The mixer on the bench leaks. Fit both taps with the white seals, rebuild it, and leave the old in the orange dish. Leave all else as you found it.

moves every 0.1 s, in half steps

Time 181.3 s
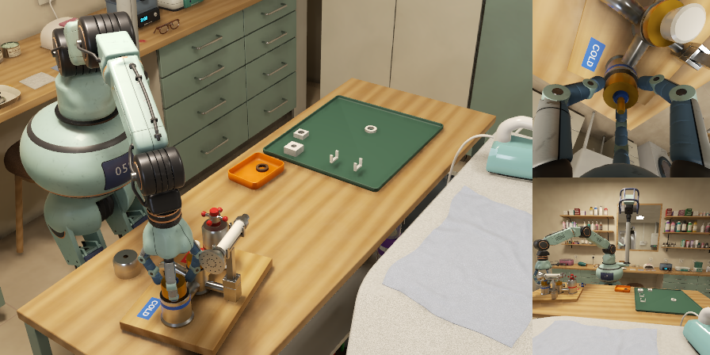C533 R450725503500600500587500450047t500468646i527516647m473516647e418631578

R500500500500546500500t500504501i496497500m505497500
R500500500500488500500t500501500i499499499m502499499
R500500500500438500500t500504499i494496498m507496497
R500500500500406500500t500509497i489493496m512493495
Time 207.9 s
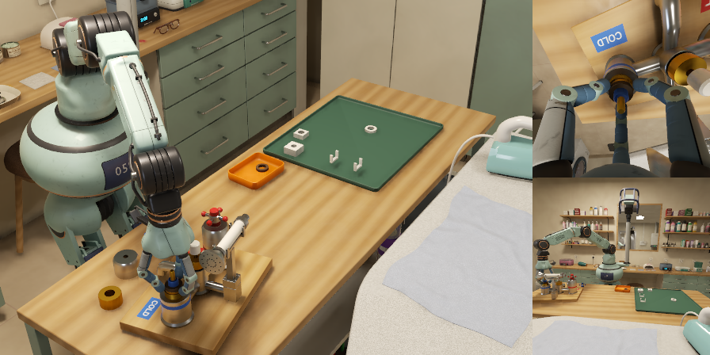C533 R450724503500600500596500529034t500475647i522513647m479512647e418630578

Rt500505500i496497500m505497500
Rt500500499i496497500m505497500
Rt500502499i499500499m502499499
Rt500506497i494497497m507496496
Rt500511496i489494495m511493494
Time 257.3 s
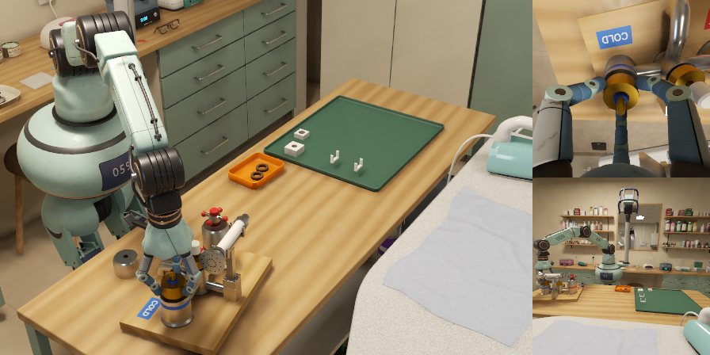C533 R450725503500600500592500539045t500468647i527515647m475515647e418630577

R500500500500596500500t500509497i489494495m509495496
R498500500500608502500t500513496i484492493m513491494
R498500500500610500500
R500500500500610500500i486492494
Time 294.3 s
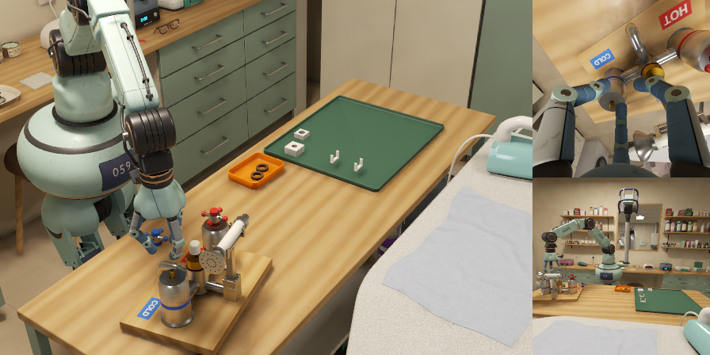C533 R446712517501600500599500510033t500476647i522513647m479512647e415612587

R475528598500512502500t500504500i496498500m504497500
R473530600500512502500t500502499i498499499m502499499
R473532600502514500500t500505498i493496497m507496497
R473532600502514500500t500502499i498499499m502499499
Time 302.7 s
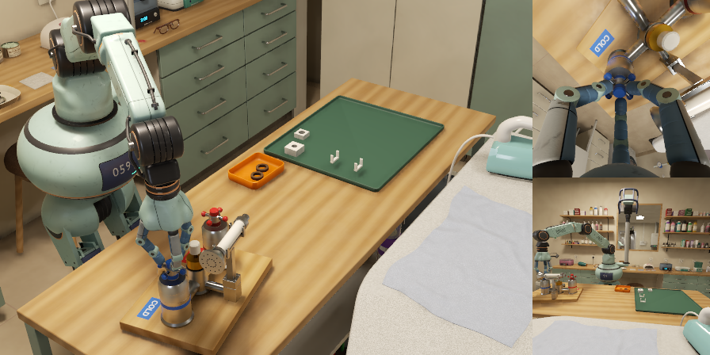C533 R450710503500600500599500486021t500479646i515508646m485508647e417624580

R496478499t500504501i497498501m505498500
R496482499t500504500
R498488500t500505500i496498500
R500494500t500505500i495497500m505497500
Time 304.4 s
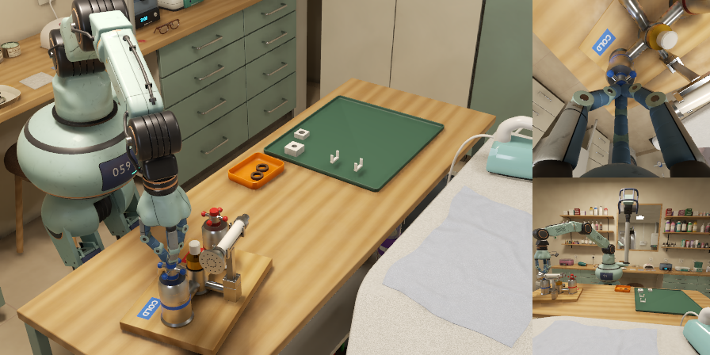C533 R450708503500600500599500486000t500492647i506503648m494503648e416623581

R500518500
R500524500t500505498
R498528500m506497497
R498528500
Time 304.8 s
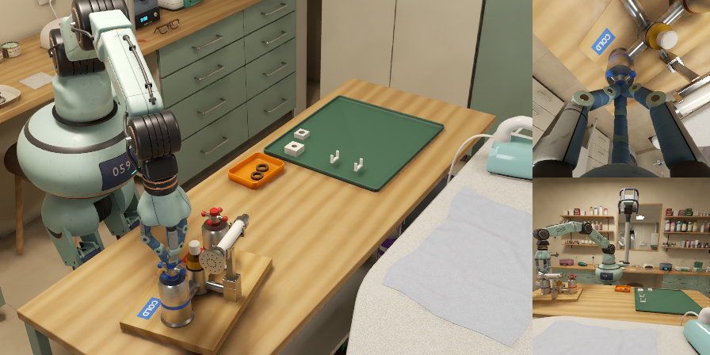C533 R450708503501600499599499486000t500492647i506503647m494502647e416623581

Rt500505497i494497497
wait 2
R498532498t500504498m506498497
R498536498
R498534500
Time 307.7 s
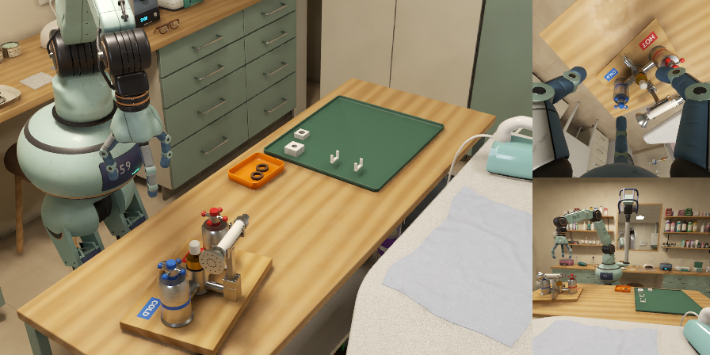C533 R436682533500600500599500489100t500442646i550529647m450529647e405590609

hold
hold
hold
hold
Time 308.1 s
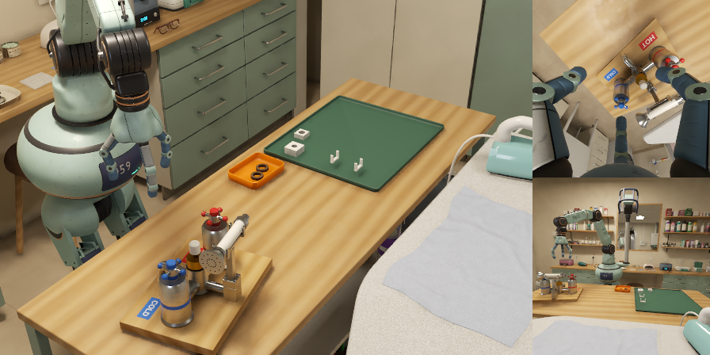C533 R436682533500600500599500489100t500442646i550529647m450529647e405590609

hold
hold
hold
hold
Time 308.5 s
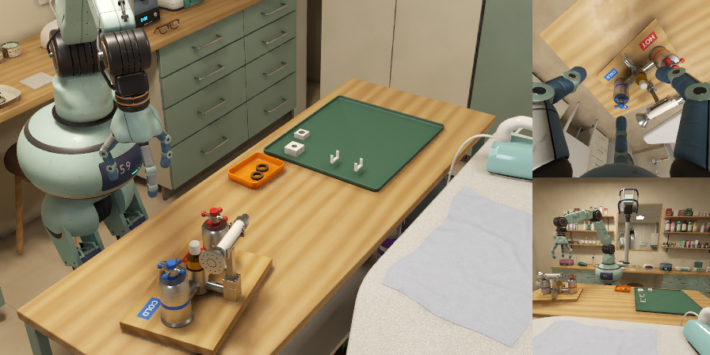C533 R436682533500600500599500489100t500442646i550529647m450529647e405590609

done
